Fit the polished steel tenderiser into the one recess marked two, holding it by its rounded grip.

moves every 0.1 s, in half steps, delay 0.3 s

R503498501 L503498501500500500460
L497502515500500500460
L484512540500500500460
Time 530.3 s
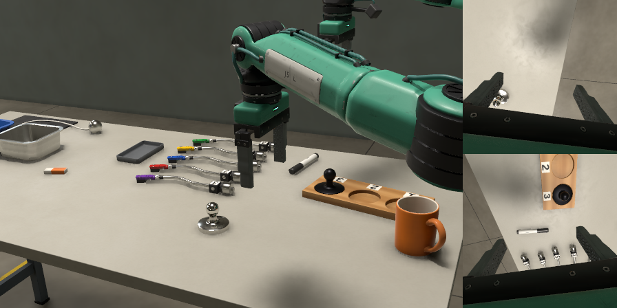C522 R559581574500600500448499415110e636538626 L508596468501600501448501415110e558555389

L473522566
L464528584499500503500
L460530593
L460530593
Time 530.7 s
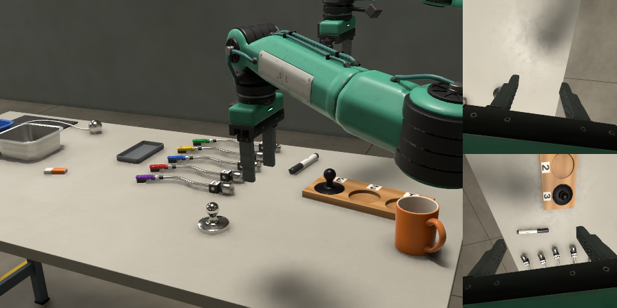C522 R559581574500600500448500415110e636538626 L504599475501600501448501415064e553556397

L461534590e465510594
L460538588e471508596
L461542585
L463552582
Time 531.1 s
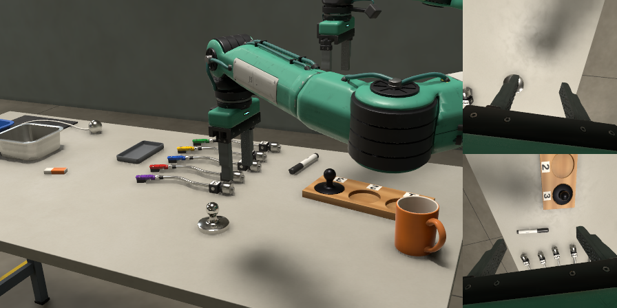C522 R559581574500600500448500415110e636538625 L495607496500600500448501415064e544559416

L468560573502500504500
L474568558
L483562540
L492552524
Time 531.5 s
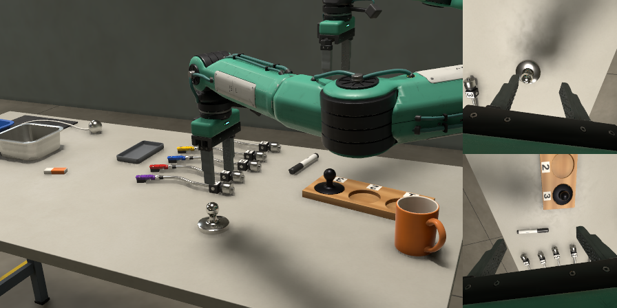C522 R559581574500600500448500415110e636538625 L487617512500600501448501415064e540561432

R504498500 L497532511
hold
L503498501499500503500
hold
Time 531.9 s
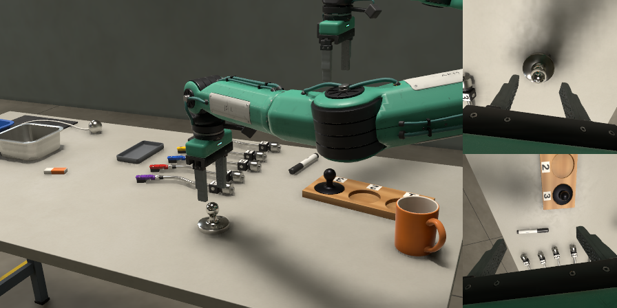C522 R559581574500600500448500415110e636538625 L483630520499600501448501415064e540569445

hold
L500510500
L497528504
L498542505e503516523
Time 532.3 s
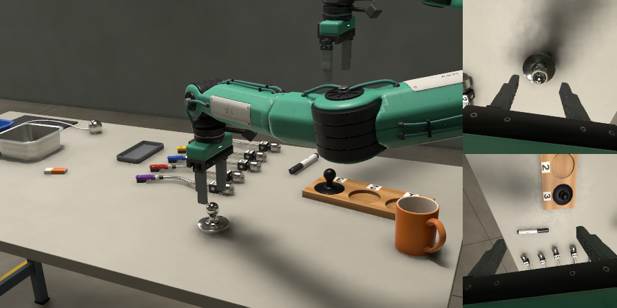C522 R559581574500600500448500415110e636538626 L483631520498600501448500415064e540569445

L499544503
L500536500
L503522501
L504510500
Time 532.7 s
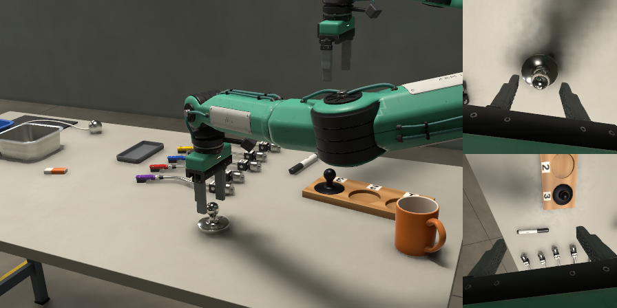C522 R559581574500600500448500415110e636538626 L481639521499600501448500415064e540572447

hold
hold
L503498501500500500460
L503498501500500500460
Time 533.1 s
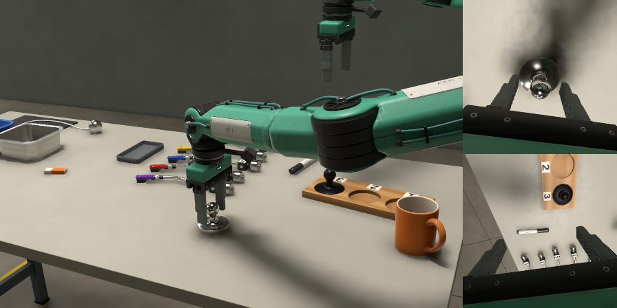C522 R559581574500600500448500415110e636538626 L482643521498600501448500415064e540574448

L503498501500500500460
L502496499500500500460
L502496499500500500490
L502496499500500500490
L503496501500500500490
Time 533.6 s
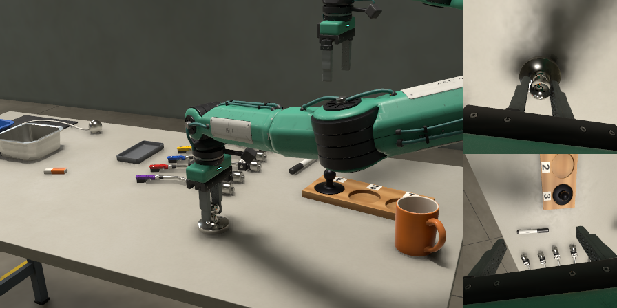C522 R559581574500600500448500415110e636538626 L481643521499600501448500415029e540574448

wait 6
L504494500
hold
L505492502
hold
L504492500
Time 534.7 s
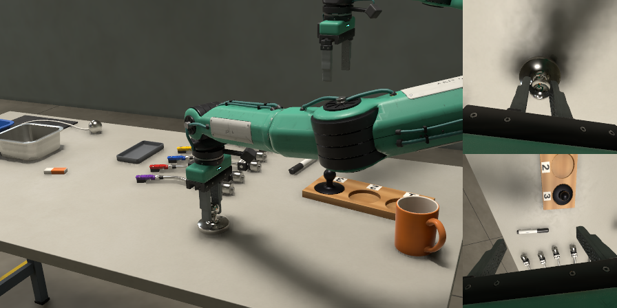C522 R559581574500600500448500415110e636538626 L482643521499600501448500415029e540574448

hold
L502486499
L503466501
L503442501
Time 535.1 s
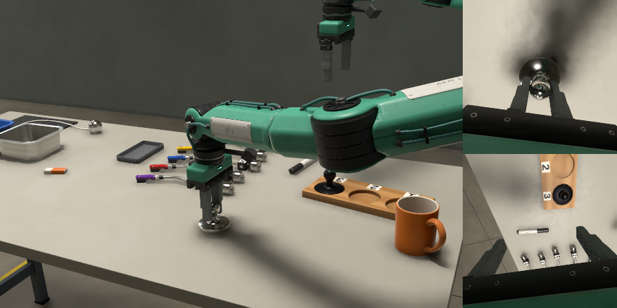C522 R559581574500600500448500415110e636538626 L482643521499600501448500415029e540574448

L504416500
L515406503e496458493
L540410509e495460489
L566430515e499474480
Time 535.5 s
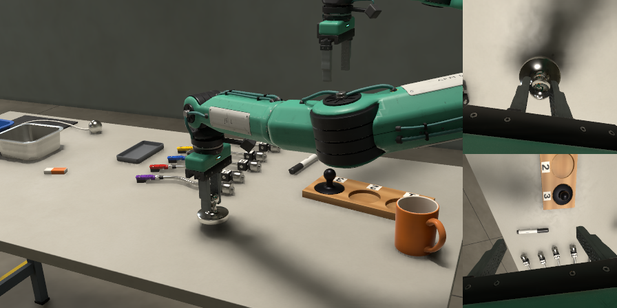C522 R559581574500600500448500415110e636538626 L482632521499600501448500415029e540570446

L591460521e502492477
L604486523500500500500e502502481
L609494525e501502488
L612496526
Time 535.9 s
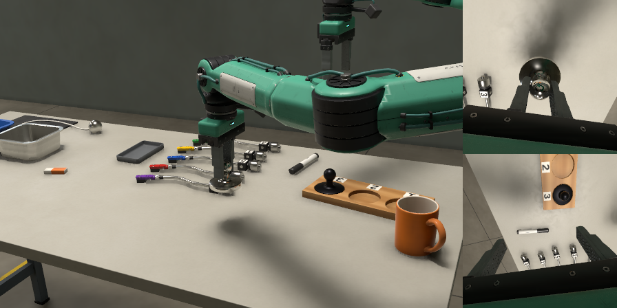C522 R559581574500600500448500415110e636538626 L492618523498600501448500415029e539563442

L610496527
L612496526502500499500
L611496524
L611496524e499506521
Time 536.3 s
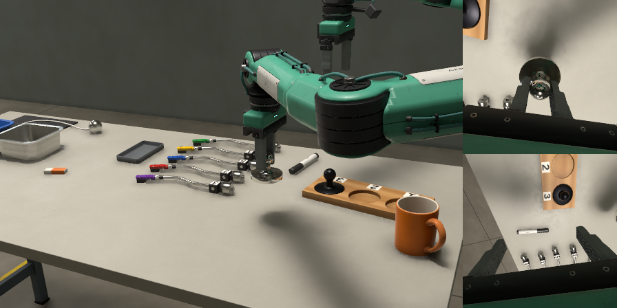C522 R559581574500600500448500415110e636538626 L518618529498600500448499415029e539564438

L610496527e499504532
L612496526e499504537
L611496524e500508543
L604498523e500510545
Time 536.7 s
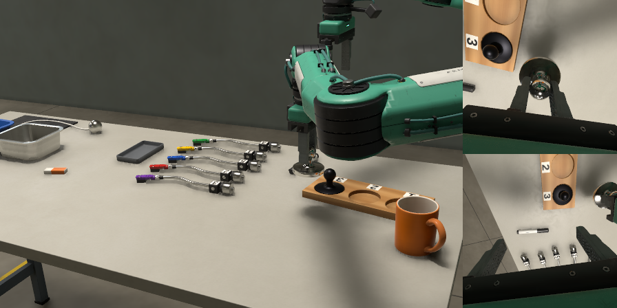C522 R559581574500600500448500415110e636538626 L539618534498600501448500415029e540565439

L593510520e502516544
L571520515e503518537
L543528509e504520525
L520526503e503516510
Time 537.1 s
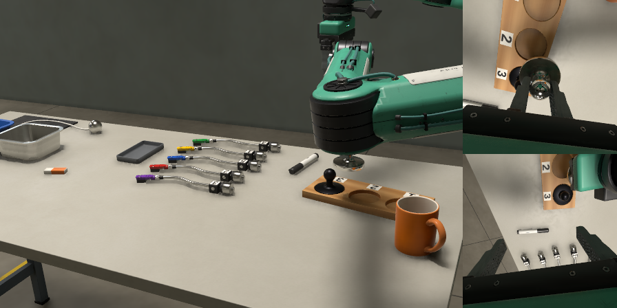C522 R559581574500600499448500415110e636538626 L562619539498600501448500415029e539567448

L506512499
hold
hold
hold
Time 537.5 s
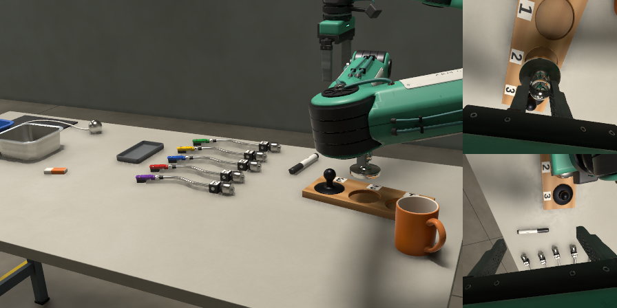C522 R559581574500600499448499415110e636538625 L569625541498600501448500415029e540570453

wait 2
L502496499
L501496497
hold
L502496499
hold
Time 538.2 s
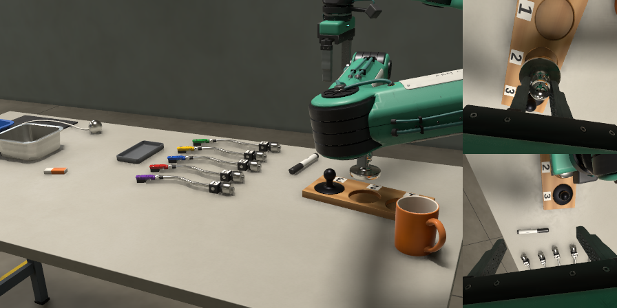C522 R559581574500600499448500415110e636538626 L569625540498600501448500415029e540571452

hold
L504512498
L505534497
L504544495
L504544495
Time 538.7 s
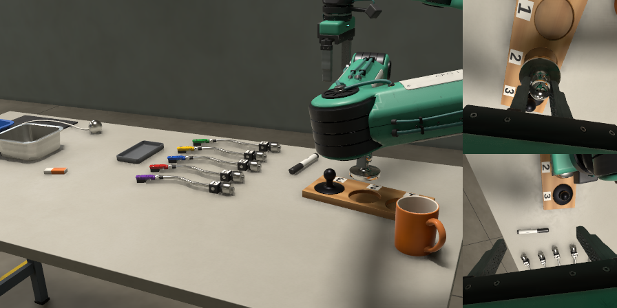C522 R559581574500600499448500415110e636538626 L569627540499600501448500415029e540572452

L504532498
L503518501
L502512499
L504510498
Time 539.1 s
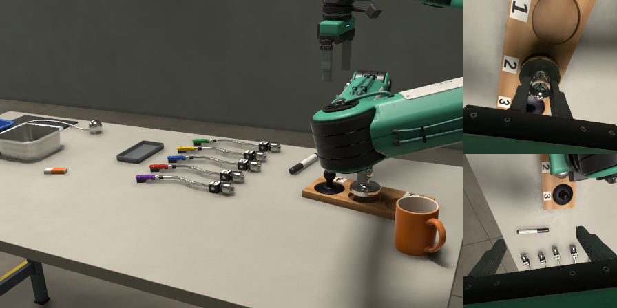C522 R559581574500600499448500415110e636538626 L570636540499600501448500415029e541576452

L502508499
L502506499
L502502499
L503498501
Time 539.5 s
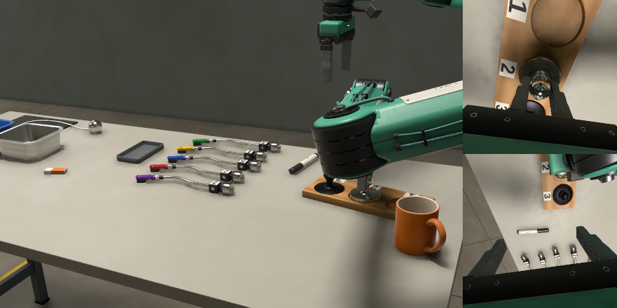C522 R559581574500600499448500415110e636538626 L570640540499600501448500415029e542579452

hold
hold
L502500499502500499535
hold
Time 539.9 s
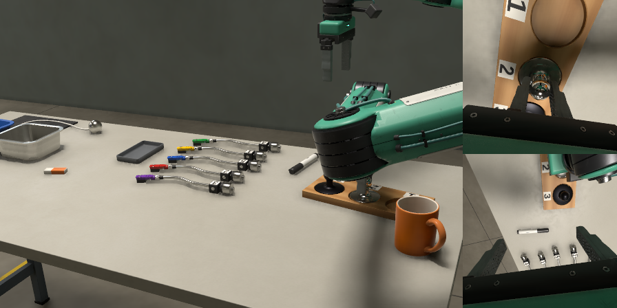C522 R559581574500600500448500415110e636538626 L570641540498600500448499415029e542579452

hold
hold
L502498499
L502484499
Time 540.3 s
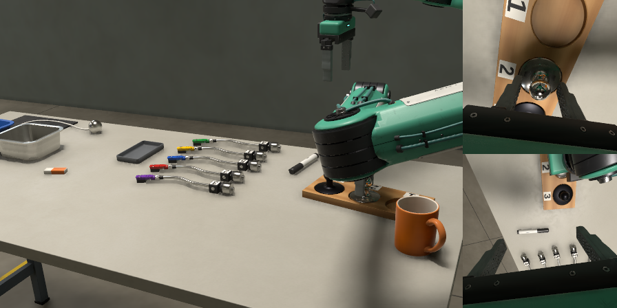C522 R559581574500600499448500415110e636538626 L570641540499600501448500415064e542579451

L502464499e496478505
L502442499e493466504
L501428497
L495424487
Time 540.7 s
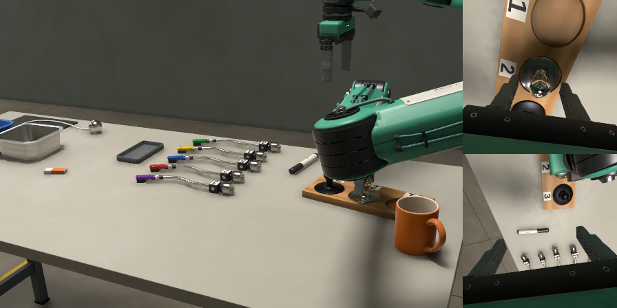C522 R559581574500600499448500415110e636538626 L570638540499600501448500415064e541577451

L485426476
L482440469
L481458467
L489476479
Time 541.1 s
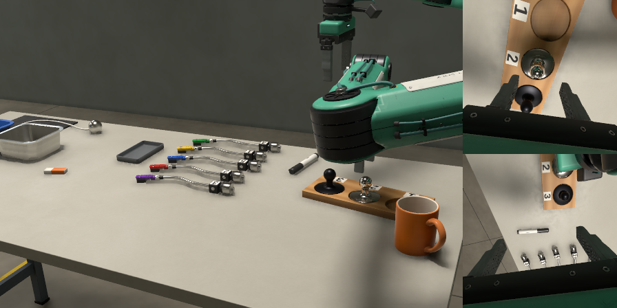C522 R559581574500600499448499415110e636538626 L568622537499600501447500415064e540569448

L498492492
hold
hold
hold
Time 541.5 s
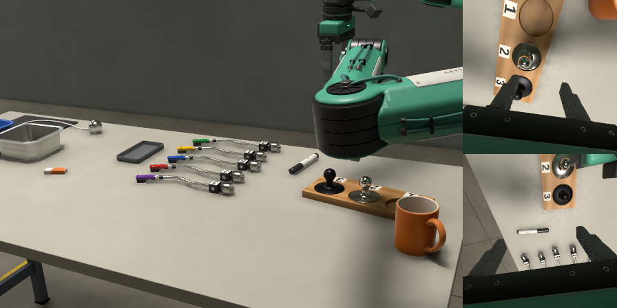C522 R559581574500600500448500415110e636538626 L565616532499600501447501415064e539566443

hold
hold
hold
hold
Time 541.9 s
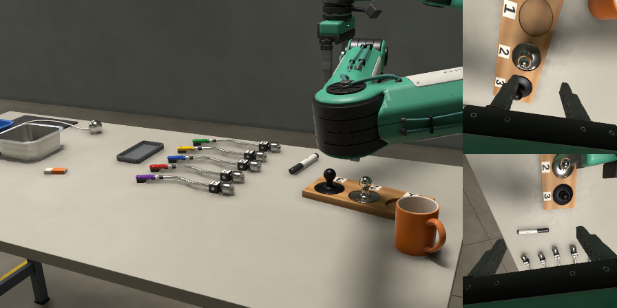C522 R559581574500600499448500415110e636538626 L565617532499600501447500415064e539566443

hold
hold
hold
hold
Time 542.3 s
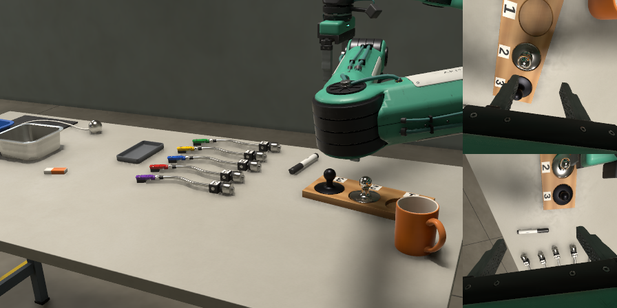C522 R559581574500600500448500415110e636538626 L565617532499600501447500415064e539566443

done
